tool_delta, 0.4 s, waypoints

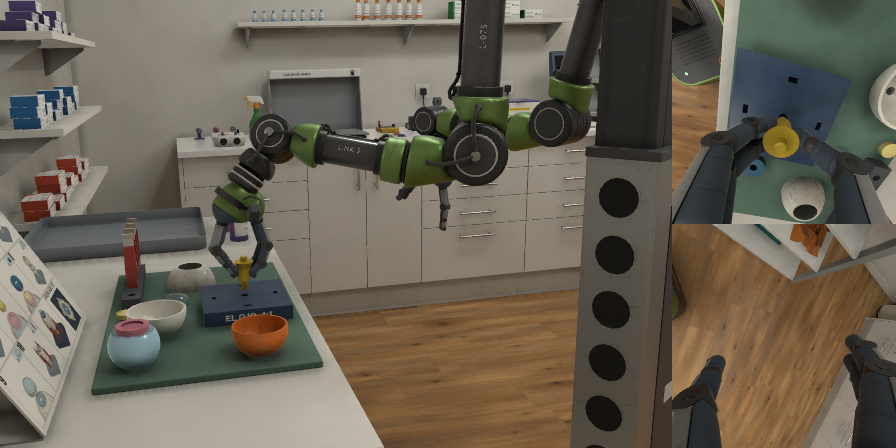R 217 389 1767, -30 91 30, -64 -42 64, 126, tips 0 -75 146, 12 74 147, -12 74 147. L -175 357 1176, 0 100 0, -92 0 -38, 13, tips 0 15 145, 12 -16 147, -12 -14 146. Base. Camera 448, -1 23 97, 100 2 0

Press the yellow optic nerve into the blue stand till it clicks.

R500500500i500500500m500500500 L500500511500500500487t500494498i500507498m500505498 B500500500
